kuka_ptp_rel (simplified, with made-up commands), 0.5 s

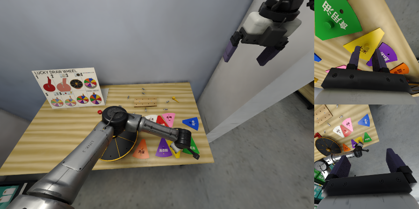R joints 127 29 -111 72 -59 98 -140, 582 -201 546, 0 0 -100, 0 -100 0, 94. L joints 69 4 -104 93 68 -76 -37, 393 -83 56, 0 0 -100, -75 66 0, 34. Torso joints 420. Base. Head 11 56. Camera 230 13 737, 55 10 -83, 18 -98 0

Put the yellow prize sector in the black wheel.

R: PTP_REL {A1 -0.03, A2 0.04, A3 -0.01, A4 0.11, A5 -0.02, A6 -0.07, A7 0.05}
L: PTP_REL {A1 -1.16, A2 -0.39, A3 -1.87, A4 -2.17, A5 -0.91, A6 2.36, A7 -1.19}
